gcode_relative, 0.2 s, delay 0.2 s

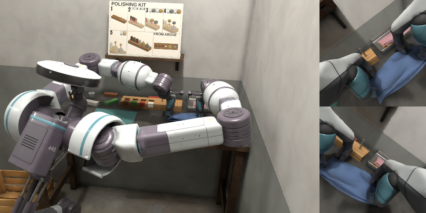R 823 -295 824, 0 1 -100, 87 50 1, 33, tips 21 31 153, 30 85 155, 5 85 154. L 751 -137 822, -1 0 -100, -94 -34 0, 40, tips 21 -28 153, 30 -88 155, 6 -88 154. Base. Camera -586 -866 1582, 78 46 -43, 52 -85 3

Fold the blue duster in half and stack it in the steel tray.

T1 G91 G1 X0.2 Y0.1 Z-1.1 A0.0 B0.0 C0.0 S33.8
T1 M100 (index) 0.0 -0.9 -1.0
T1 M100 (middle) 1.0 -0.3 0.9
